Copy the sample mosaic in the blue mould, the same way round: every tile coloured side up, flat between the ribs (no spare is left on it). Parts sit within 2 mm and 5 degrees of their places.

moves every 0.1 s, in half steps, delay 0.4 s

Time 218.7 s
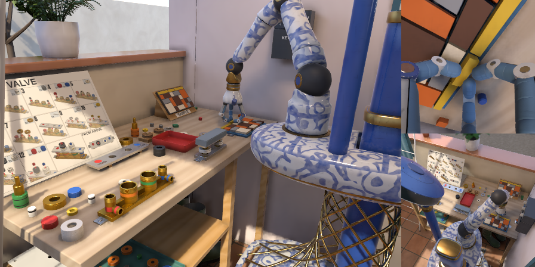C519 R536602581500600500415500552014t500481632i511508631m489508631e577476550

hold
Rt500498501
hold
hold
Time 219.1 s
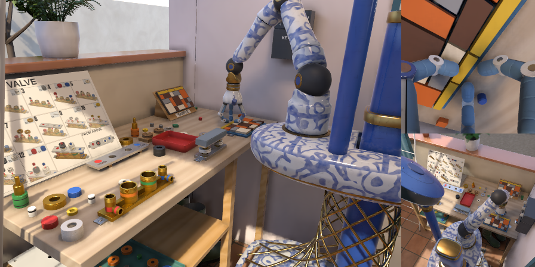C519 R536602581500600500415500552029t500478632i519511632m480511633e577476550

R500484500t500492502i505503500m495503500
R500462500t500486503i510506503m490506503
R500436500t500487507i514508509m486508509
R502418500t500484513i515509514m488507512
R503402496t500484511i514508510m484509510
R507394489t500483506i516509506m484509506
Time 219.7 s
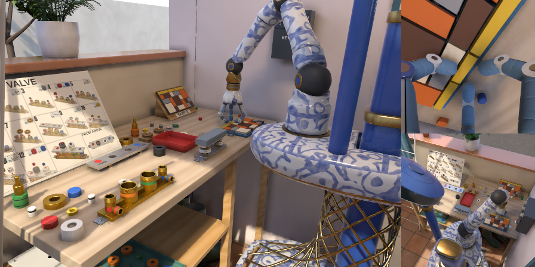C519 R536601581500600500415500552032t500474633i521512632m480512633e577475549

R511396474500502498500m486508502
R519404459i508505501
R528430438t500496500m496502500
R538456418t500498500
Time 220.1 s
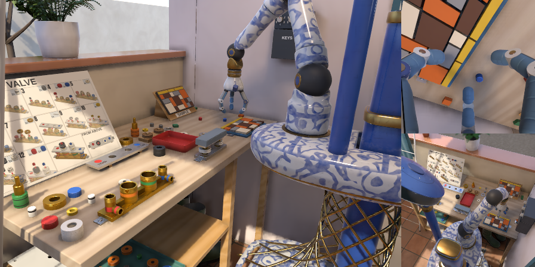C519 R536584581500600500415499552072t500455645i538522645m464521644e582467540

R539480414
R538494420
R530500438
R521500457
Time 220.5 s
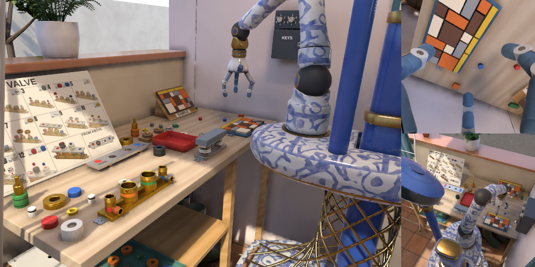C519 R540565572500600501415499553098t500443647i549528647m450529646e586459519

R511500476
hold
hold
hold
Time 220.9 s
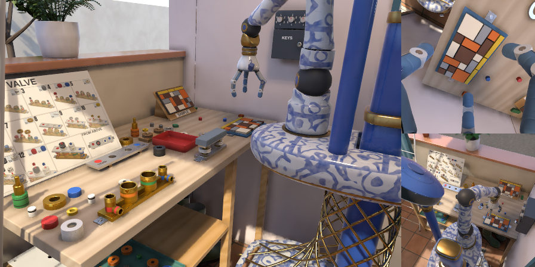C519 R547562556500600501415499552099t500442647i549529647m450529647e586456498

hold
hold
hold
hold
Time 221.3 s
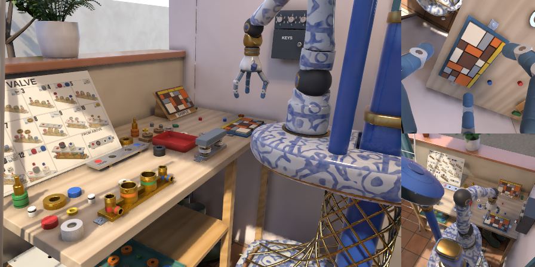C519 R549562553500600501415500552099t500442647i549529647m450529647e586456495

hold
hold
hold
hold
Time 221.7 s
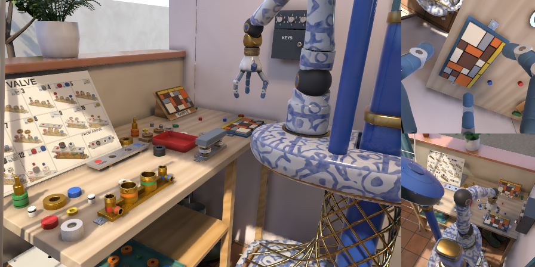C519 R549562553500600500415500552099t500442647i549529647m450529647e586456495

hold
hold
hold
hold
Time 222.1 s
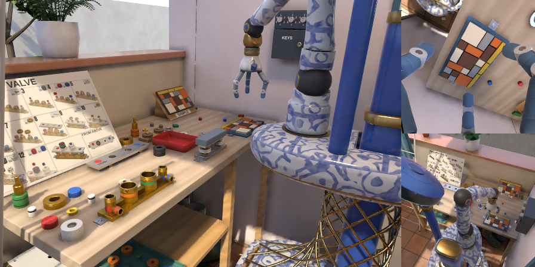C519 R549562553500600500415500552099t500442647i549529647m450529647e586456495

done
